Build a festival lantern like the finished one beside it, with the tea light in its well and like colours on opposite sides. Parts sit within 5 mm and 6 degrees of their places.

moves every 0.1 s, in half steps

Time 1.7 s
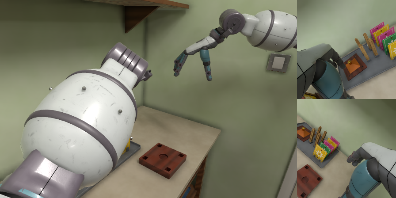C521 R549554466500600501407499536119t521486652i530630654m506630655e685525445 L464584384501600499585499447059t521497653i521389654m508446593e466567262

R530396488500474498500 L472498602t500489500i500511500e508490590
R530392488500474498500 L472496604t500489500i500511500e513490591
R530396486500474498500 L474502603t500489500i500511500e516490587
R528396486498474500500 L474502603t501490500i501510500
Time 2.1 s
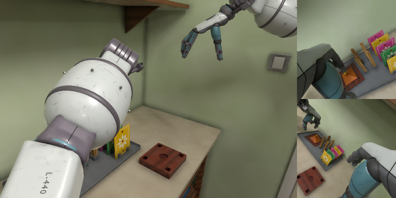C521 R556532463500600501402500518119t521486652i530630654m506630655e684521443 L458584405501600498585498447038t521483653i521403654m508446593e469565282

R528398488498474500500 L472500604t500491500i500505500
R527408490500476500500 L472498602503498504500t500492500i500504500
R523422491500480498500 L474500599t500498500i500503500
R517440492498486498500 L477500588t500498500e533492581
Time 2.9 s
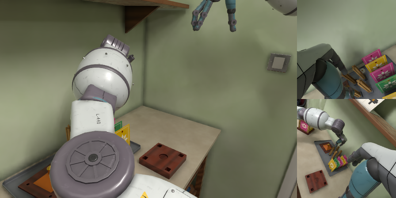C521 R563507460500600500400500496119t521486652i530630654m506630655e679513440 L449584439500600499585499448023t522472653i522412654m508446592e481561314

Lt500499500i499500500m500500501
Lt500502501i500498501
hold
Li500499500
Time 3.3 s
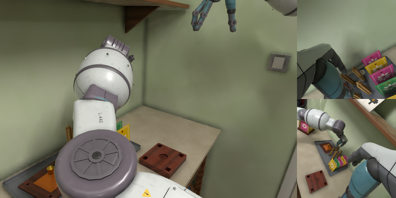C521 R562507460500600500400500496119t521486652i530630654m506630655e679513440 L449584440500600500585500448022t522471654i522412655m508446593e481561315

Lt500501500 B505500500
B518500500
B534500500
B546500500
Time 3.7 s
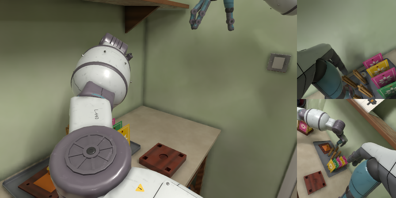C521 R559506462499600501400499496119t521486652i530630654m506630655e674513443 L445582443499600500585501448023t521472654i523412655m508446593e475561318

B550500500
B544500500
B530500500
B512500500
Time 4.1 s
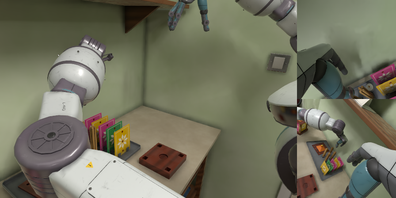C521 R539508474501600499400501496119t521486652i530630654m506630655e658513453 L426586454501600499586499448023t521472654i523412655m508446593e460561328

hold
R514492491 L511488494
hold
hold
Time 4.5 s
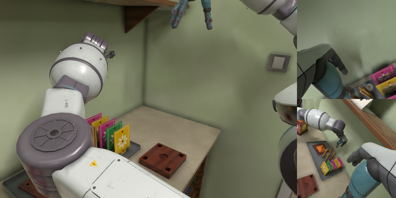C521 R543506472500600500400500496119t521486652i530630654m506630655e658513453 L429583453499600500585501448023t521472654i523412655m508446593e460561328

hold
hold
hold
hold
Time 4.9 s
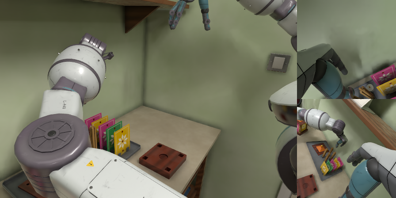C521 R541507473500600500400500496119t521486652i530630654m506630655e658513453 L428584453500600500586500448023t521472654i523412655m508446593e460561328

hold
L498504502
L498520500
L498536500
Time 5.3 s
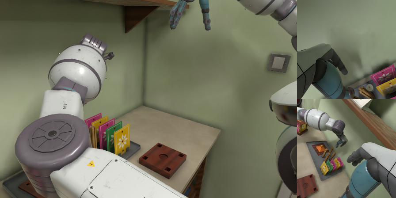C521 R541507473500600500400500496119t521486652i530630654m506630655e658513453 L428585453500600500585500448023t521472654i523412655m508446593e460562328

L498554500
L498564500
L498564500
L498554502e494524491
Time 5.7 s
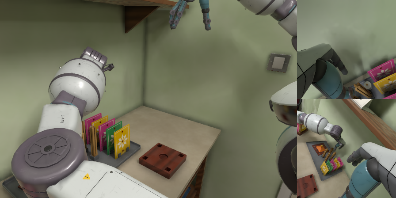C521 R541507473500600500400500496119t521486652i530630654m506630655e658513453 L427598453500600500586500448023t521472654i523412655m508446593e458569327

L500538502
L500526500
L500514500
L500504500
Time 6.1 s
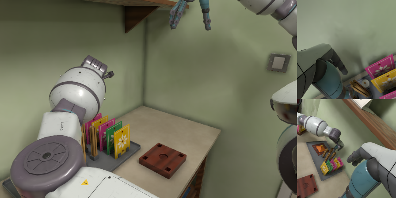C521 R542507473500600500400500496119t521486652i530630654m506630655e658513453 L427604453500600500585500448023t521472654i523412655m508446593e457572326

hold
hold
L500516502t500497499i500501500
L499536504502498500500t500494499i500504500
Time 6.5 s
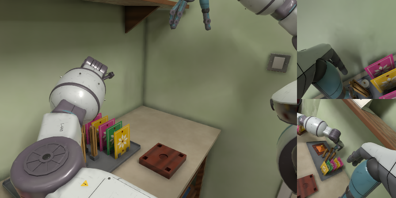C521 R542507473500600500400500496119t521486652i530630654m506630655e658513453 L428606454500600500586500448021t522471653i523412655m508446593e457573326

L498550502t500495500
L498550500i500504500
L500540500t500497500i501504500
L502528500t500496500i501504500e497510496
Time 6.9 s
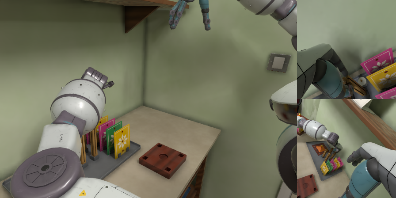C521 R541507473500600500400500496119t521486652i530630654m506630655e658513453 L427615454500600501586500449014t522466653i523418655m508446593e457578325

L502514500i500504500
Lt500496500i500504500
Lt500496500i500504500
Lt499496500i500504500
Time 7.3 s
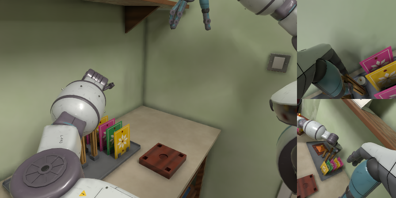C521 R542507473500600500400500496119t521486652i530630654m506630655e658513453 L427616454500600501586500449007t522461653i523422655m508446593e456579325

Lt499496500i500504500
Lt500498499i500502499
Lt501494498i501506498m500500497
L500496500t502489496i502511496m500501496
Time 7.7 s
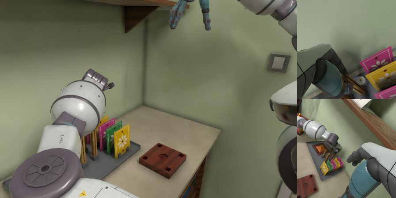C521 R542507473500600500400500496119t521486652i530630654m506630655e658513453 L427616454500600501586500449005t521460653i524424654m508445591e456579325

L500476500t502488497i502511497
L500450500i502511497m500500496
L500422500t501489497m500500496
L500402500m500500496e510442510
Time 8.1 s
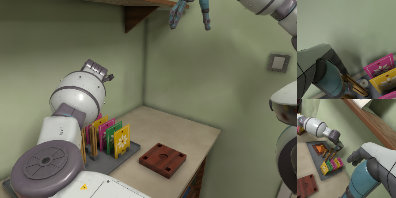C521 R541507473500600500400500496119t521486652i530630654m506630655e658513453 L427604454500600501586500449004t522459653i524424654m508446586e457575326

L500390500m500500496
L502390500
L502406500m500500496
L502420502
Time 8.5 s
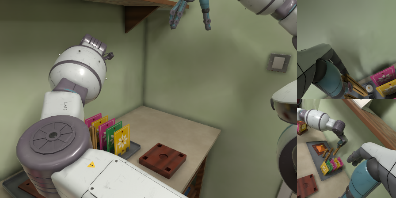C521 R542507473500600500400500496119t521486652i530630654m506630655e658513453 L427583454500600501586500449004t522459653i524424654m509446582e460563329

Re500500498 L521444504500500498500m500499497e515462511
L546464507
L576480511500500498500
L597492513501502496500
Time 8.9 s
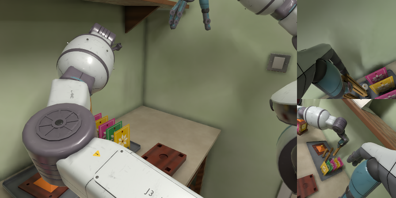C521 R541507473500600500400500496119t521486652i530630654m506630655e658513453 L439576455501600501586499449004t522459653i524424654m509445580e462557331

L609498514501502494500
Re500500498 L609500514501502494500e511494516
L611502516499502494500e515494521
Re498504502 L611500514499502494500e517494525
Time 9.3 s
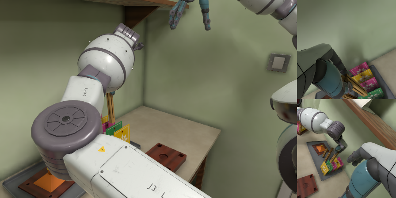C521 R541506473500600500400500496119t521486652i530630654m506630655e659512453 L462576458505600501585496447004t522459653i524424654m509445580e464557334

L611498516501500494500e520494529
L609506514501500494500e521500532
L610496516501502494500e525492534
L609500514501502494500t502489497m500499499
